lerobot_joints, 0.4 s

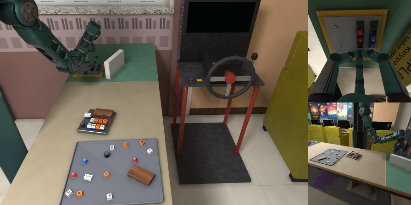R joints -32 26 93 42 -108 116, 417 288 863, 0 -1 -100, 40 -92 1, 6, tips 0 -13 152, 12 7 152, -5 3 151. Torso joints 650. Base. Camera -61 -949 1495, 50 64 -58, 79 -62 1
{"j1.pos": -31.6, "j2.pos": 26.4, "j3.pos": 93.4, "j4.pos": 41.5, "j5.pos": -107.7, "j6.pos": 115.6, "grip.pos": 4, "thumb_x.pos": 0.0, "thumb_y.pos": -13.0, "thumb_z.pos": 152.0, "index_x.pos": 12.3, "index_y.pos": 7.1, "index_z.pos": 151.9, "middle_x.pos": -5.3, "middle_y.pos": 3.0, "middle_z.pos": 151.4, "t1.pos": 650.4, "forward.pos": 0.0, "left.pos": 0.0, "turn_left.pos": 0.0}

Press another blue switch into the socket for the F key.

{"j1.pos": -31.9, "j2.pos": 27.2, "j3.pos": 88.4, "j4.pos": 40.7, "j5.pos": -104.2, "j6.pos": 112.9, "grip.pos": 0, "thumb_x.pos": 0.0, "thumb_y.pos": -9.1, "thumb_z.pos": 150.1, "index_x.pos": 9.3, "index_y.pos": 6.1, "index_z.pos": 149.9, "middle_x.pos": -3.4, "middle_y.pos": 1.1, "middle_z.pos": 150.3, "t1.pos": 650.4, "forward.pos": -0.1, "left.pos": 0.0, "turn_left.pos": 0.0}
